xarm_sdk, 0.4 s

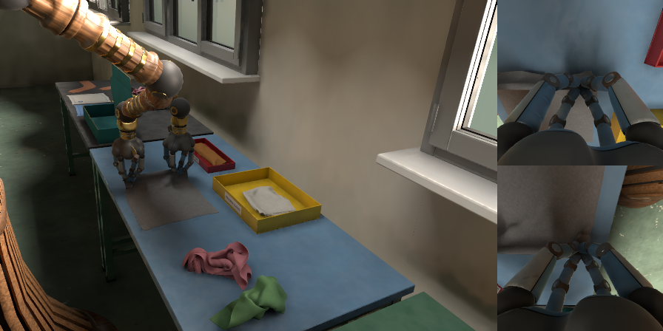R 421 248 64, 0 11 -99, -72 69 7, 8, tips 0 -13 180, 9 -1 179, 0 15 179, -11 3 180. L 629 249 61, 0 10 -99, 71 70 7, 8, tips 0 15 176, 14 1 177, -1 -13 176, -12 -1 175. Base. Camera 84 -1303 808, 46 79 -40, 88 -47 6
right.set_servo_cartesian([420.7, 248.0, 63.7, 175.9, 4.5, -133.8])
right.set_gripper_position(34)
right.move_thumb(0.0, -12.6, 180.5)
right.move_index(9.2, -0.9, 178.8)
right.move_middle(-0.2, 14.8, 179.1)
right.move_ring(-11.4, 3.2, 180.1)
left.set_servo_cartesian([628.6, 248.9, 60.7, 175.8, -4.0, 135.2])
left.set_gripper_position(34)
left.move_thumb(0.0, 14.7, 176.4)
left.move_index(13.7, 0.9, 176.5)
left.move_middle(-0.9, -12.7, 175.8)
left.move_ring(-11.8, -0.9, 175.4)
base.move(0.0, 0.0, 0.0)

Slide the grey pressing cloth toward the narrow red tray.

right.set_servo_cartesian([419.8, 277.0, 63.7, 175.9, 4.5, -133.8])
right.set_gripper_position(0)
right.move_thumb(0.0, -1.1, 174.3)
right.move_index(-1.6, 0.2, 172.5)
right.move_middle(0.1, 2.5, 172.3)
right.move_ring(2.6, 0.1, 172.3)
left.set_servo_cartesian([628.7, 277.8, 60.3, 175.8, -4.0, 135.2])
left.set_gripper_position(0)
left.move_thumb(0.0, 12.2, 175.1)
left.move_index(7.2, -0.5, 173.1)
left.move_middle(-0.4, -7.4, 172.9)
left.move_ring(-7.0, 0.3, 173.1)
base.move(-0.1, 0.1, 0.0)
